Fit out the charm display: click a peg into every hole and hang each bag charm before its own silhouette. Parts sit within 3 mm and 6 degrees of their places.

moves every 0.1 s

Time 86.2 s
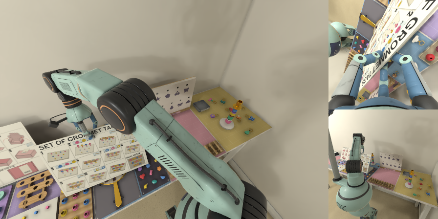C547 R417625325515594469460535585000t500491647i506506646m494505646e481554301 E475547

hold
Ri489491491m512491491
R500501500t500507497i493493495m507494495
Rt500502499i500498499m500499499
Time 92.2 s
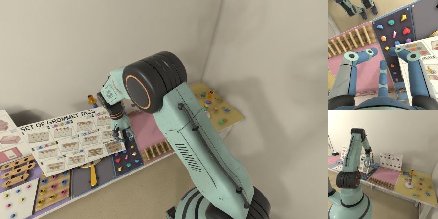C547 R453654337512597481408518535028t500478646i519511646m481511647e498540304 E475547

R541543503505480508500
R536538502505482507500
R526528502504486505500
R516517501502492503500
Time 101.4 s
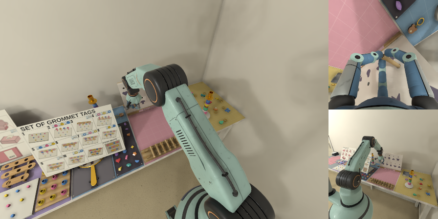C547 R451657401488597522434476572008t500490644i513504645m487505645e502557324 E475547

R498499504t500508496i483496491m517495491
R497499507t500508495i482496490m518494490
R496499510
R495499511500500500500
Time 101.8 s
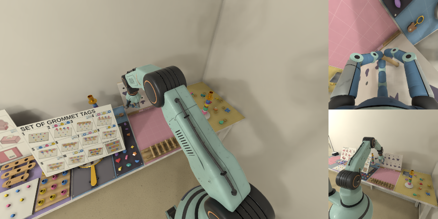C547 R450656403489597521434477572008t500490643i513503645m488503645e502559325 E475547

R494499511t500509495m517496491
R494499511i482499492
R495499509
Rt500510495i483496491m517496491
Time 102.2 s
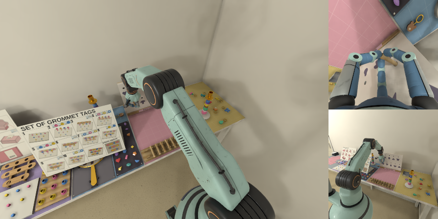C547 R449656405489597520434478572009t500487644i513502645m488501644e501562327 E475547

hold
hold
R498499503
R500499499t500510496i488497494m512497494
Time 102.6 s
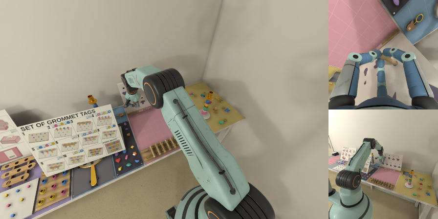C547 R449656405489597521434477572009t500487644i513501644m488500644e501561326 E475547

R501499497t500503499i496499498m504499498
R501498496t500498501i501500500m500500499
Rt500495500i502500499m499500499
Rt500496500
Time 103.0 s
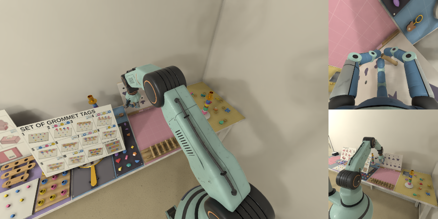C547 R450656403488597522434476572012t500486645i514502645m486501645e502559325 E475547

R500500499t500499500i501500500
R500499499t500497501i505503501m495503500
R501495498t500495501i505506501m494507501
R502490497t500494502i504507502m494509502
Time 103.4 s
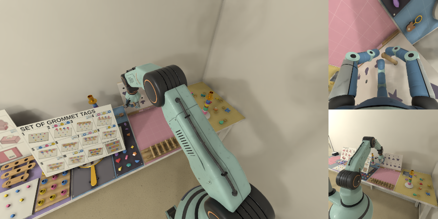C547 R450654402488597522434476572022t500481645i518505645m482506645e502558324 E475547

R503488496i502507501m497507502
R503489496m499504501
R501493498t500499500
Rt500499500
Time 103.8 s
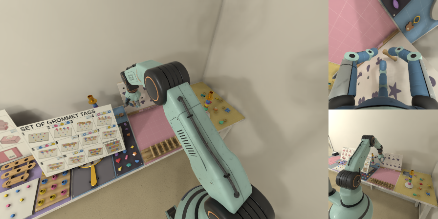C547 R451650401488597522434476572029t500478646i520511646m480511646e503554323 E475547

Ri500501501
R500500500
Rt500505500i496498500m504498500
R499499502
R498498504t500505500i495497500m504498500
